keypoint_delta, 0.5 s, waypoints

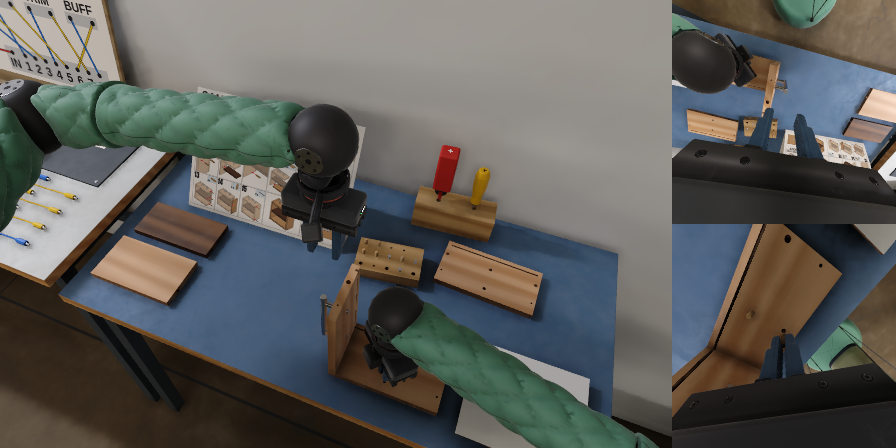R 95 869 375, 0 100 0, 39 0 -92, 6. L -17 592 456, -1 100 -1, -93 0 38, 30. Base. Camera 931, 0 76 65, 100 0 0

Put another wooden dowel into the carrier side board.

R501515499503501495498501506 L500500500 B500500500
